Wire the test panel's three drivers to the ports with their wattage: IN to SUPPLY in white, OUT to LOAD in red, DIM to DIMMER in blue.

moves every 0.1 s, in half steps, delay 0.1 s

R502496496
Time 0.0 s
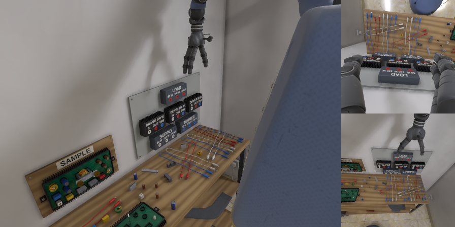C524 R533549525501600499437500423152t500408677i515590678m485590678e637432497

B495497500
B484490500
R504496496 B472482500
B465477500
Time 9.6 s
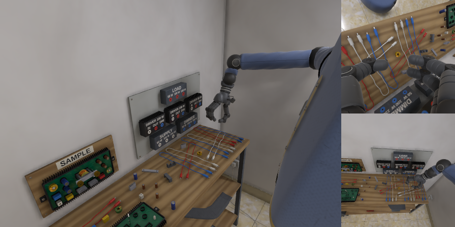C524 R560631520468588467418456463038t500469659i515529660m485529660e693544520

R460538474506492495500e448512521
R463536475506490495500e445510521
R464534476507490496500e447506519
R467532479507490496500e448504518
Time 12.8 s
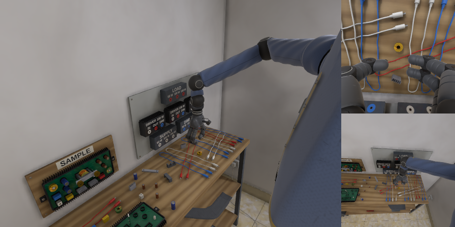C524 R533660517500600500435500424038t500469659i515529660m485529660e630531535

hold
hold
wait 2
R503506494
R506518492
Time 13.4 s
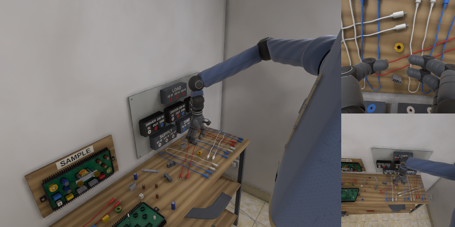C524 R533660517500600500435500424038t500469659i515529660m485529660e630531535

R512532489
R513542488
R512548489
R510550490
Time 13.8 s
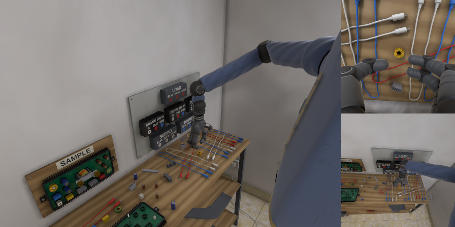C524 R535668515500600500435500424038t500469659i515529660m485529660e630535535

R507546493e496522498
R505538493
R503526494
R500516497
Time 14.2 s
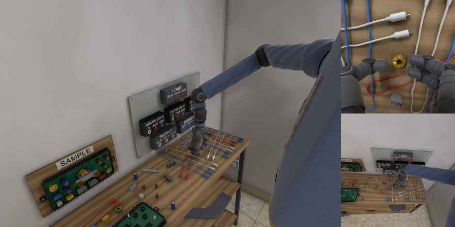C524 R537679514500600500435500424038t500469659i515529660m485529660e628540535

R500506500
hold
hold
hold
R502498496
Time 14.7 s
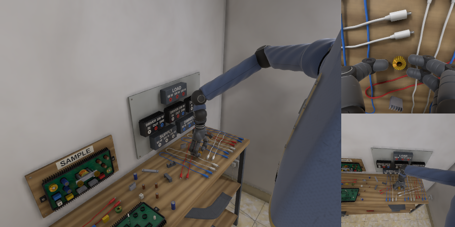C524 R537680514500600500435500424038t500469659i515529660m485529660e628541535

R502502496
R500504497
R500504497
R500504497
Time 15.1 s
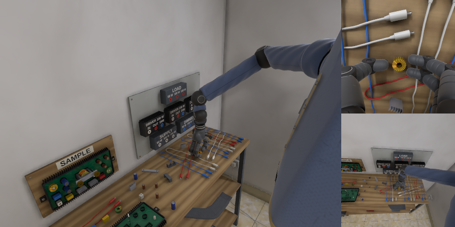C524 R537681514500600500435500424038t500469659i515529660m485529660e628542534

R500504497
R500502497
R500502497
R500504497
